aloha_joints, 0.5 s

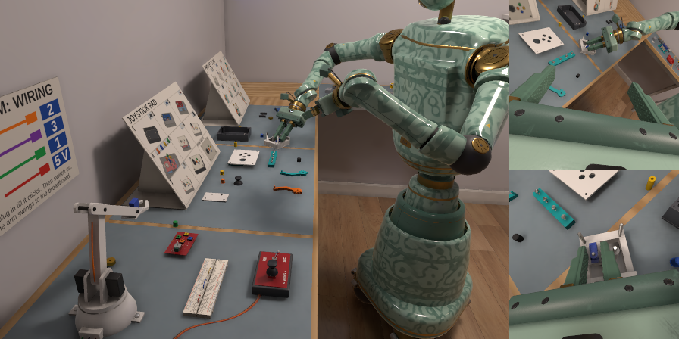R joints 69 71 -90 114 -151 27 32, 521 -272 836, 64 39 -66, 53 -85 2, 20. L joints 61 37 -38 104 -101 83 -43, 504 64 1048, 3 -89 -46, -94 -19 29, 110. Torso joints 282. Base. Camera 988 1089 1372, -23 -87 -43, -96 26 -1
[1.060, 0.640, -0.662, 1.811, -1.771, 1.443, -0.753, 1.00, 1.204, 1.241, -1.579, 1.991, -2.634, 0.478, 0.562, 0.18, 0.282, 0.000, 0.000, 0.000]

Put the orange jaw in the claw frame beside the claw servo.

[1.060, 0.640, -0.662, 1.812, -1.771, 1.443, -0.752, 1.00, 1.296, 1.320, -1.576, 2.087, -2.499, 0.541, 0.449, 0.18, 0.282, 0.000, 0.000, 0.000]
